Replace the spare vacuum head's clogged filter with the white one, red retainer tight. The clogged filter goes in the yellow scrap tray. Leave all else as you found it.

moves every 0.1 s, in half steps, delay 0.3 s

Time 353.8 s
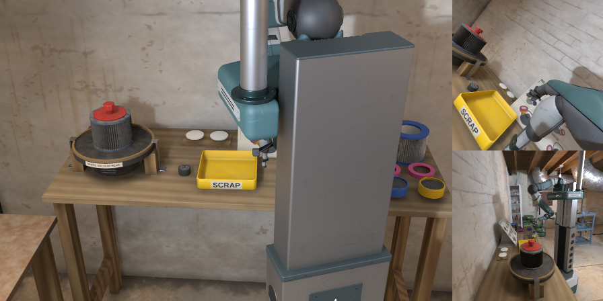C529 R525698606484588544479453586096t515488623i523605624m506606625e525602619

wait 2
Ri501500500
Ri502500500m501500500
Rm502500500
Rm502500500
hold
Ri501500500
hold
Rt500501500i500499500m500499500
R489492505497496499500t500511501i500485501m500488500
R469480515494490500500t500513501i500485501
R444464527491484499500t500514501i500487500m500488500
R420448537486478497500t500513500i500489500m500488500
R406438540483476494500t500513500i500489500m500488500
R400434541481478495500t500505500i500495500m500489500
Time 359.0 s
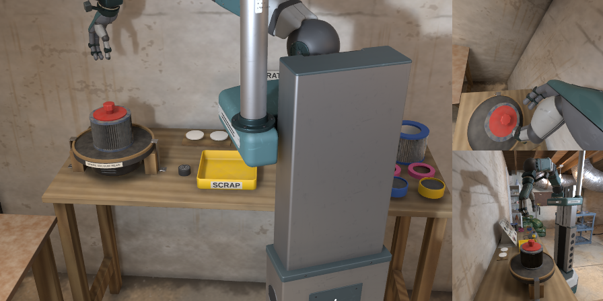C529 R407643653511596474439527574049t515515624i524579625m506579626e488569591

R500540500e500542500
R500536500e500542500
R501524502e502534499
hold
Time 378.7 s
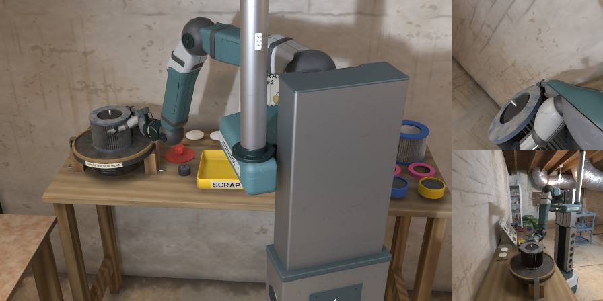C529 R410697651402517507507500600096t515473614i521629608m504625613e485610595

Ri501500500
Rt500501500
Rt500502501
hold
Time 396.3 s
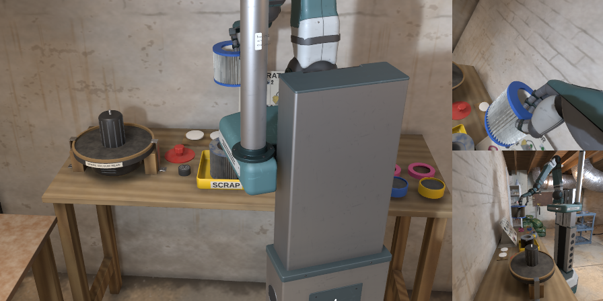C529 R509639645492597524468474591021t515529624i521564625m504566625e545531551

R367500496501474502500
R367500496501476502500
R365500497501478502500
R365500497501478502500
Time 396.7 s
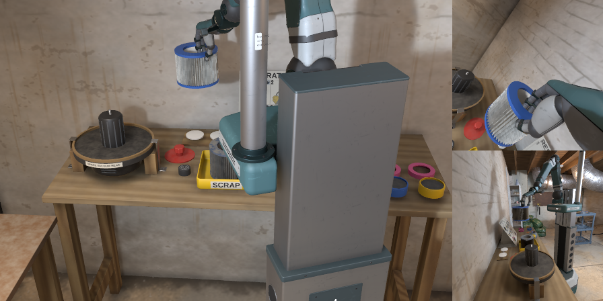C529 R482639645488597522450475583021t515529624i521564625m504566625e538533558

R364502495501480502500
R364502495502482504500
R367506496502482504500
R380524497501484502500
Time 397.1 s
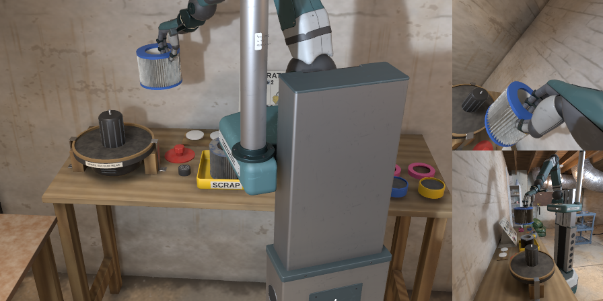C529 R454639645484597519437475574021t515529624i521564625m504566625e527537565

R400544497501488502500
R429564496501492502500
R458574498
R480570497501498502500
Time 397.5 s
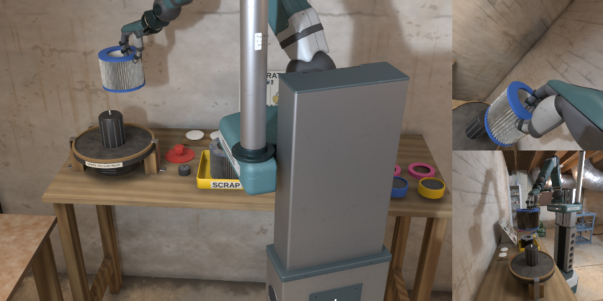C529 R428641644482597517428475565021t515529624i521564625m504566625e513545572

R493552499
R499528498
hold
R500500500
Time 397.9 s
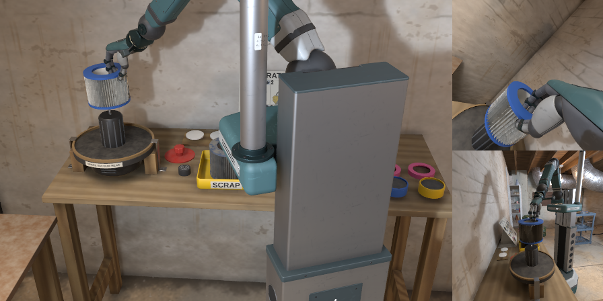C529 R417655644481597516426475562021t515529624i521564625m504566625e503555577

R500500500501500502500
hold
hold
R500512500
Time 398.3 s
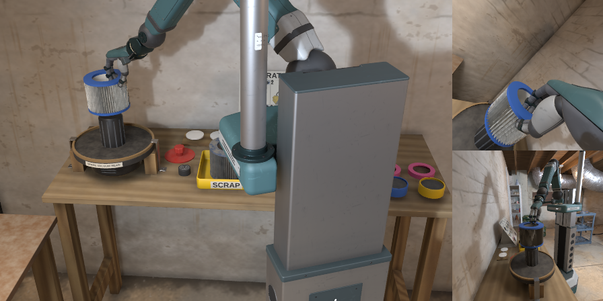C529 R417659644481597516426475562021t515529624i521564625m504566625e502557578

R499526503
R499532503
R500530500
R502532499
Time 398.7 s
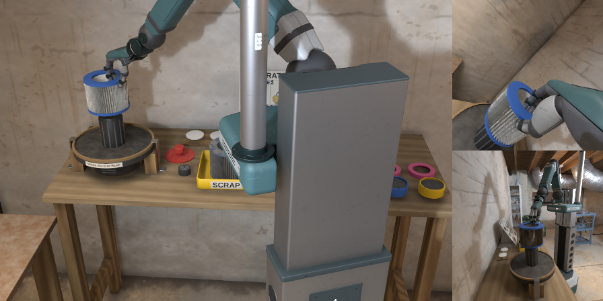C529 R417660644480597516426474562021t515529624i521564625m504566625e501557579

R502536499
R502548499
R500558500
R502560499
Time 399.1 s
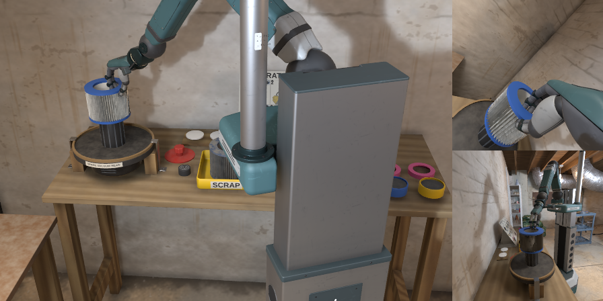C529 R417667644480597516426474562021t515529624i521564625m504566625e499561581

R502558499
R502550499
R502542499t503522493i499484495
R500526500
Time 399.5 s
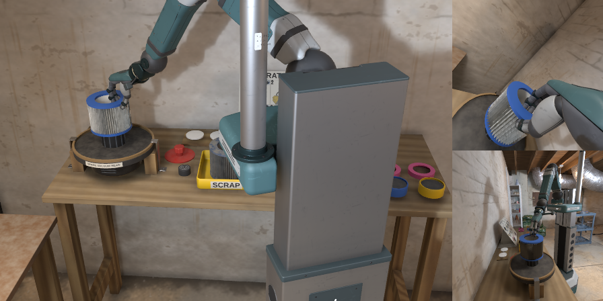C529 R417679644480597516426475562021t515529624i521564625m504566625e495568584

R500514500t502516495i499488496m500494498
Rt501506499i500496499m500498500
Rt500499500i500501500m500501500
Rt500497500i500503500m500503500
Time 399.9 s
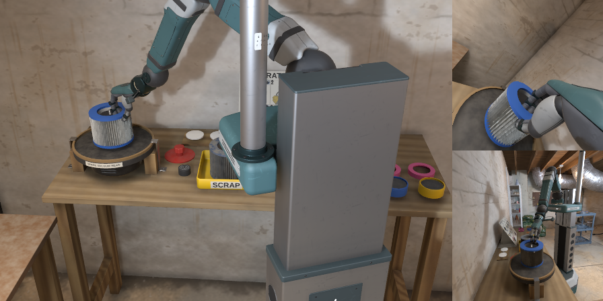C529 R417688644480597516426475562021t516529624i521564626m504566625e492574587

Rt500496500i500505500m500505500
Rt500491500i500510500m500509500
Ri500508500m500506500
Rt500495500
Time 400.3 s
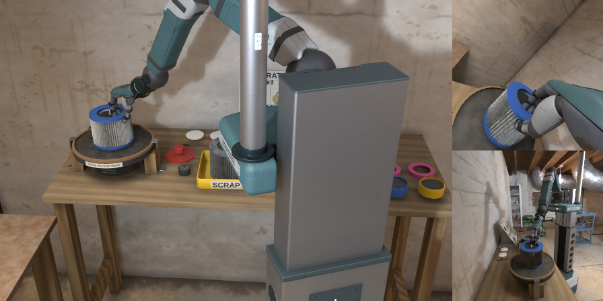C529 R417689644480597516426474562026t516526624i521566626m504568625e491575587

hold
hold
hold
hold
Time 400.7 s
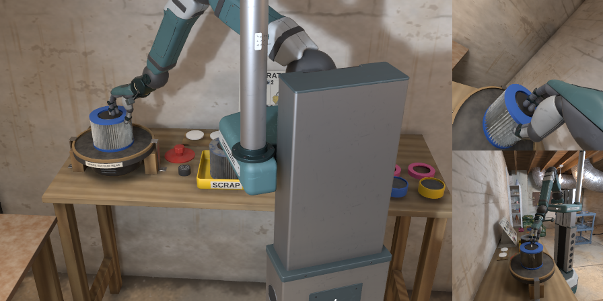C529 R417689644480597516426474562042t515518624i521575626m504575625e491575587

R500496500
R502486499
R502474499
R500462500
R500458500
R500466500
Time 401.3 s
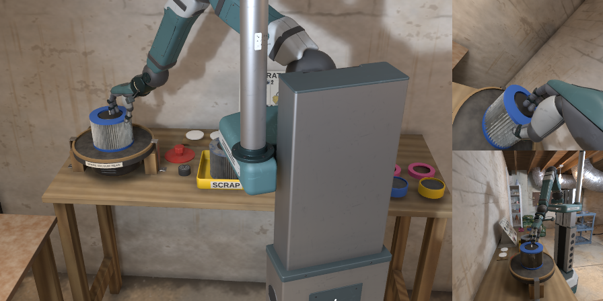C529 R417687644480597516426474562042t515518624i521576626m504575625e492574587

R501478502
R501488502
hold
hold
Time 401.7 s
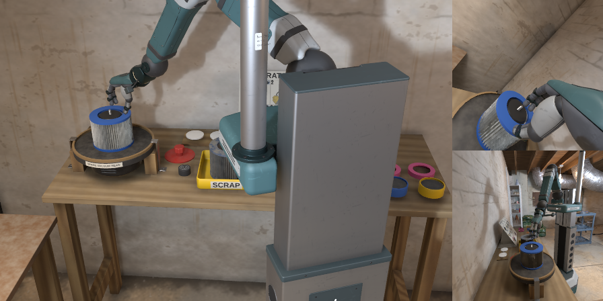C529 R417679644480597516426474562042t515518624i521576626m504575625e494569585

hold
Rt500499500i500501500
Rt499493501i501509501m500505500
Rt499482501i502520501m501515501
Rt500475500i502522500m502525501
Rt501479498i502520497m502525499
Rt501486497
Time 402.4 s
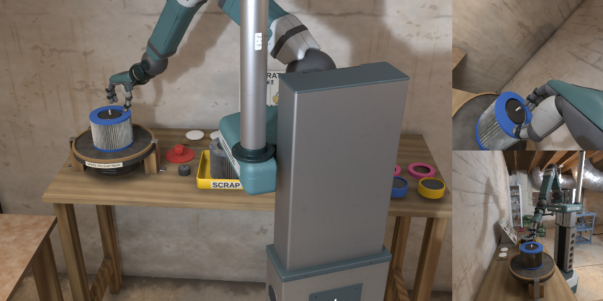C529 R417678644480597516426474562046t515516625i521578626m504576625e495568584

hold
Rt500497499m500502500
hold
hold
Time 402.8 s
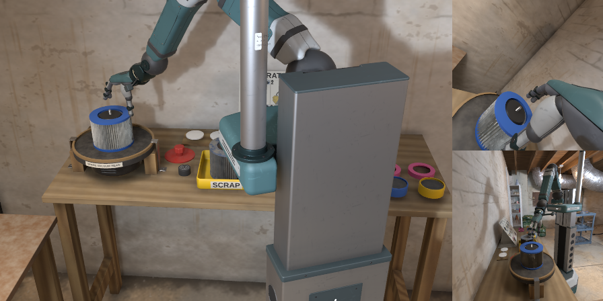C529 R417678644480597516426474562096t515491624i524604625m506604625e495568584

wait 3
R517508510498502496500t500513502i500490502m500493500
R535518522496506495500t500518502i500484502m500488500
R559530539493512492500i500486501m500488500
R575540552490516491500t500511500i500490500m500488500
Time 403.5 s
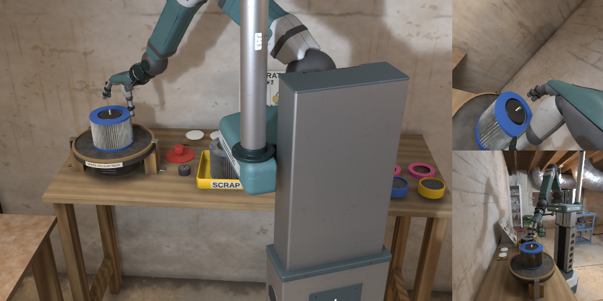C529 R417679644480597516426474562096t515488623i524605624m506606625e495568584

R587546560489518489500t500511500i500491500m500488500
R589546561489518489500t500510500i500490500m500488500
R592548562489518489500t500504500i500491500m500489500
R590552563487518490500t500502500i500496500m500495500
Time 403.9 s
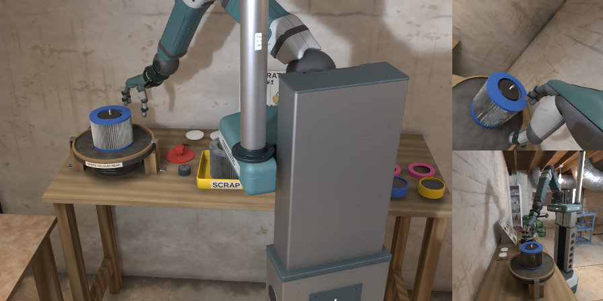C529 R431686653487598512431483570067t515507625i524588626m506590625e498569589

R583562557488518492500t500502500i500498500m500497500
R571576547491514493500t500501499i500497499
R551588535493510494500t500507499i500495499m500496499
R533592523497506497500t500502500i500498500m500498500
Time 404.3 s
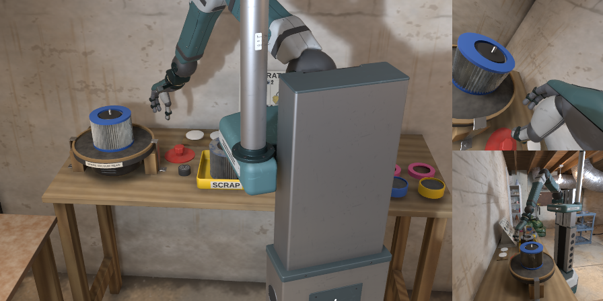C529 R450697665496600504441494580049t515514625i524578626m506579625e503575598

R518576512t499500500i500502500m501500500
R510552504500502500500t500498500m500501500
R504524500500500500500m500501500
R500506500t500499500
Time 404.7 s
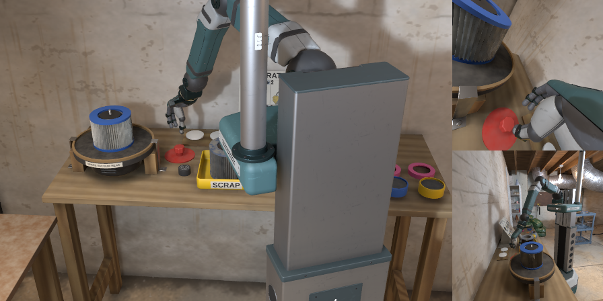C529 R459716671500600500446500584042t515518624i524575625m506576625e505589607

hold
hold
hold
R499518498t500502500i500499500m500499500
R497538499t500507500i500497500m500497500
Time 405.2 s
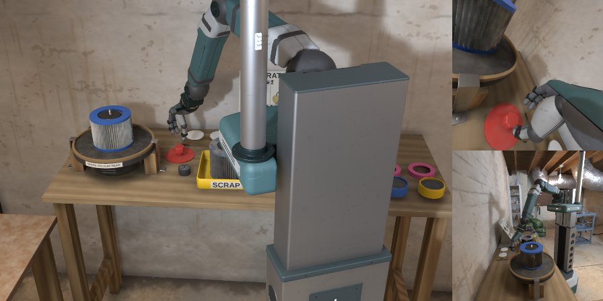C529 R460721672500600500446500584046t515516624i524577625m506577625e505594609

R496548502t500503500i500499500m500499500
R498548501t500507499i500496500m500496499
R500540500t500502500i500499500m500499500
R500528500t500509498i499496499m500495499
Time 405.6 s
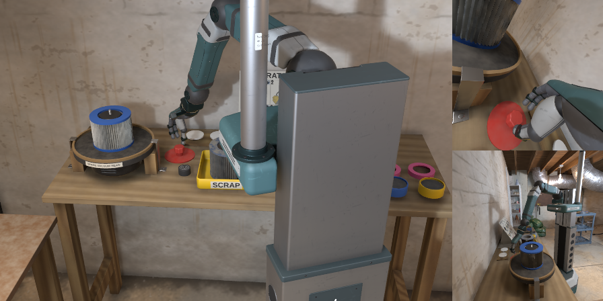C529 R459726672500600500446500584040t515520624i524576625m506575625e504598609

R500514500t500501500i500499500m500499500
Rt500506499i500496500m500496500
Rt500495501i500500501m500500501
Ri500496501m500502501
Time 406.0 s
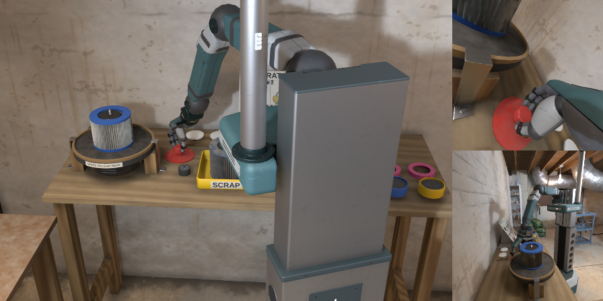C529 R459733672500600500446500584032t515526623i523573625m506572625e503606610

Rt500507499i500497499m500497499
Rt501520495i499491498m500490497
R500500500t502525493i499490497m500488496
Rt502517496i499491498m500491498
Ri499490497m499490497
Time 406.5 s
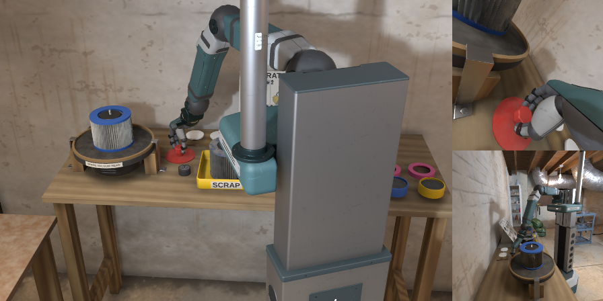C529 R459734672500600500446500584033t515524624i524570626m506572625e503606610

Rt502517495
Ri499491498
hold
R500488500
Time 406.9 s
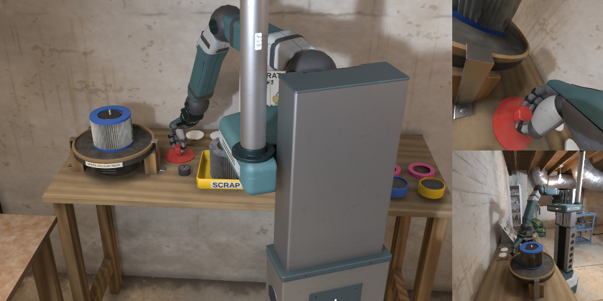C529 R459734672500600500446500584028t515527624i524569625m506570625e503606610

R500468500
R500440500
R502414499
R500398500t501519495i498490498
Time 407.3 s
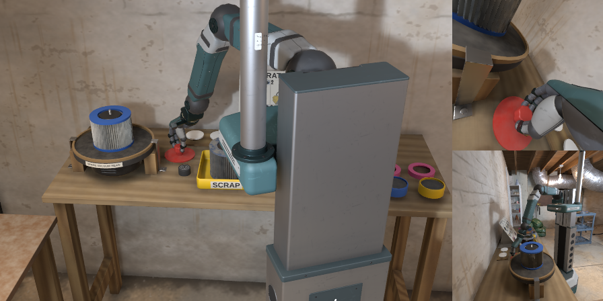C529 R459732672500600500446500584028t515527624i524569625m506570625e503605610

R498392501t502520494m500490497
R492392497500498500500t502523492i498488497m500488496
R484394493500496500500t502526491i499487496m500487495
R469400489499494498500
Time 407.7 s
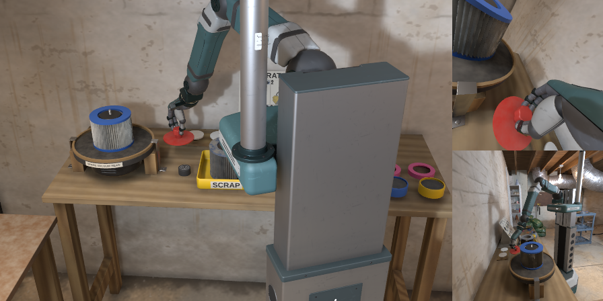C529 R459713672500600500446500584028t515527624i524569625m506570625e505591608

R452406483497492499500
R434418475498488501500
R421434470500486500500
R408450466500484500500
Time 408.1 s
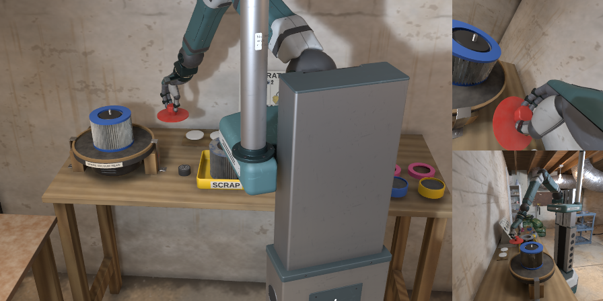C529 R454691670500600500443500582027t515527624i524569625m506570625e507574601

R401464464500484500500
R399474463500484500500
R398476461500484500500
R400480461500484500500
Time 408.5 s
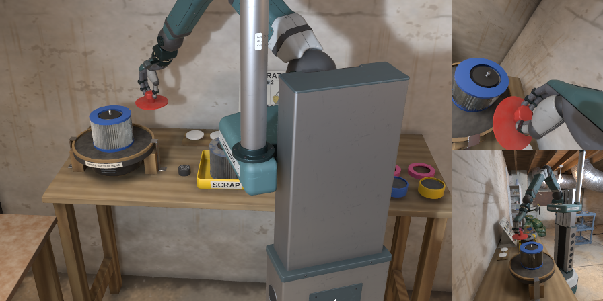C529 R437678664500600500435500576027t515527624i524569625m506570625e504568594

R403484462501486502500
R423500471501488502500
R456520483
R482526492
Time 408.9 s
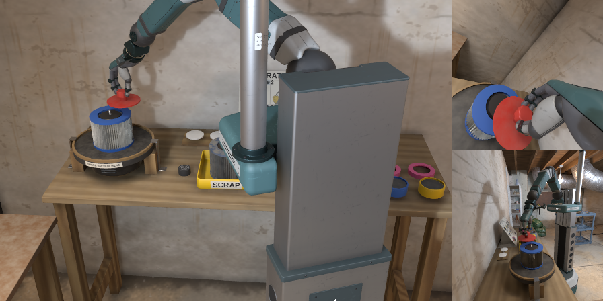C529 R416673656501600500426501567027t515527624i524569625m506570625e495572589

hold
R499502498
hold
hold
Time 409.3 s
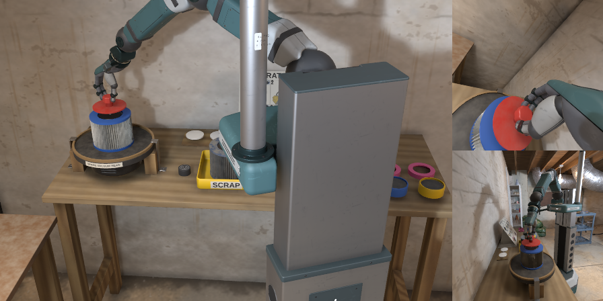C529 R407676653500600500423500564027t515527624i524569625m506570625e490579588

R500506500
R499510498
R499512498
R499510498
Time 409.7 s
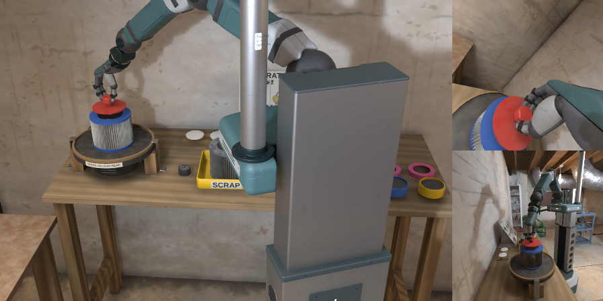C529 R407677653500600500423500564027t515527624i524569625m506570625e490579588

R500508500
R500506500
R502504499
hold
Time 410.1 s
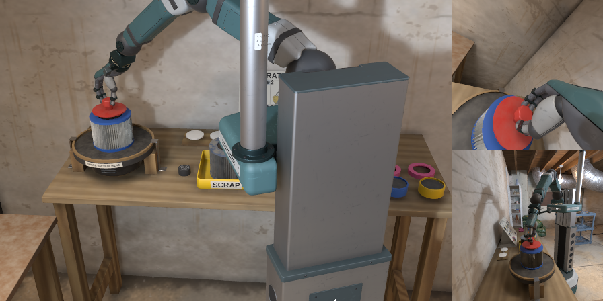C529 R407679652500600500423500564027t515527624i524569625m506570625e489580589

hold
hold
R500504500t504526491i497487497
R500510500
R500510500
